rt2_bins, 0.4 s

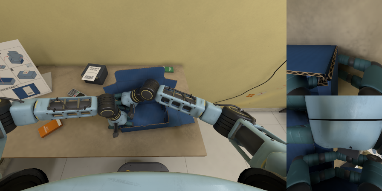R 421 128 69, 8 70 -71, -6 72 69, 0, tips 18 -2 102, 19 8 104, -19 6 103, -19 -5 101. L 343 103 -4, 2 -15 -99, -8 99 -15, 5, tips 19 12 107, 19 -9 105, -19 -8 103, -19 13 108. Base. Head 0 56. Camera 121 0 601, 56 0 -83, 0 -100 0

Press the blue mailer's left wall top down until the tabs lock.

0 128 128 128 128 128 128 255 128 128 128 128 128 128 128 128 128 128 128 128 128 128 128 128 128 128 206 128 138 128 128 116 133 128 116 133 128 138 129 128 128 128 128 128
